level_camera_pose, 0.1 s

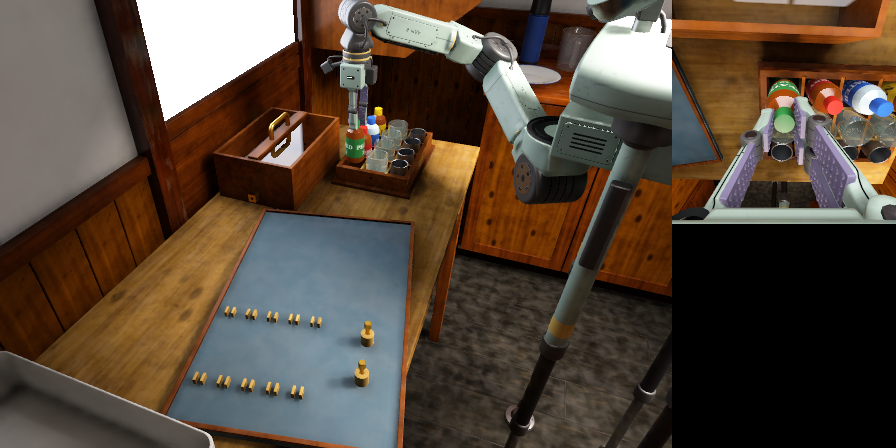R 45 495 1104, 0 100 0, 34 0 94, 20. Base. Camera 665, 0 59 80, 100 1 0
R511624526500600500534500594020 B500500500

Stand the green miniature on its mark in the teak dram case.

R511625526500600500534500594015
